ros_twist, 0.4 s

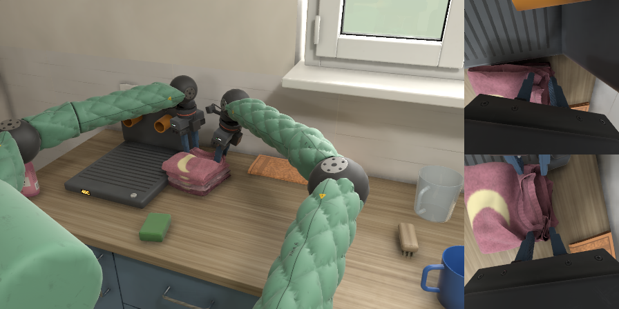R 975 174 91, 11 32 -94, 99 -8 9, 30. L 994 293 90, 7 -2 -100, 94 -33 7, 30. Camera -114 -372 744, 80 37 -47, 41 -91 -2

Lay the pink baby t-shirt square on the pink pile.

right_twist: {linear: {x: 0.006, y: -0.001, z: 0.003}, angular: {x: -0.01, y: -0.10, z: 0.00}}
right_gripper: {position: 0.037}
left_twist: {linear: {x: 0.005, y: -0.003, z: 0.004}, angular: {x: -0.01, y: -0.08, z: 0.00}}
left_gripper: {position: 0.037}
